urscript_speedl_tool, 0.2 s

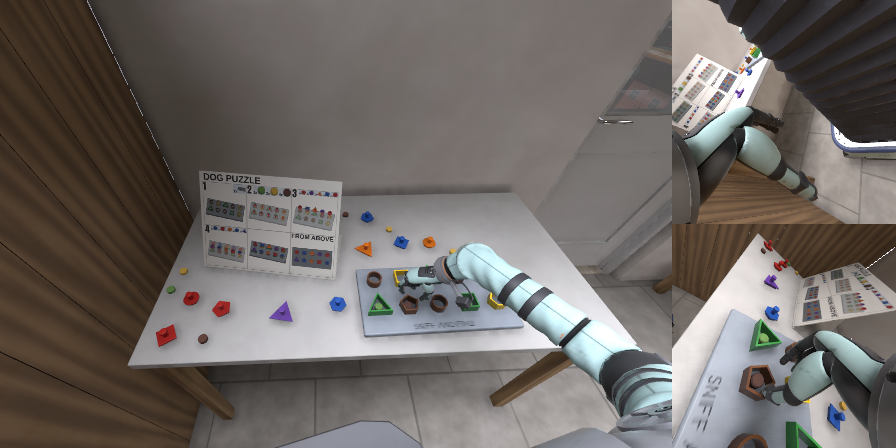R 206 645 394, 0 100 0, -92 0 40, 23, tips 13 14 104, 13 64 105, 6 36 62. L -335 673 -108, 0 100 0, -60 0 -80, 81, tips 13 10 103, 18 -89 104, 3 -90 105. Base. Head -15 43. Camera 1487, 1 70 71, 100 -1 0

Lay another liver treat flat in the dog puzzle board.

speedl(in_tool([0.029, 0.027, -0.091, 0.00, 0.00, -0.33]), a=5) # right
rq_move(160) # right
set_thumb([0.000, -0.005, -0.005]) # right
set_index([0.000, 0.008, -0.001]) # right
set_middle([0.000, 0.000, 0.000]) # right
speedl(in_tool([0.000, 0.000, 0.000, 0.00, 0.00, 0.00]), a=5) # left
rq_move(0) # left
set_thumb([0.000, 0.000, 0.000]) # left
set_index([0.000, 0.000, 0.000]) # left
set_middle([0.000, 0.000, 0.000]) # left
set_base([0.000, 0.000, 0.00])
set_head([0.00, 0.00])
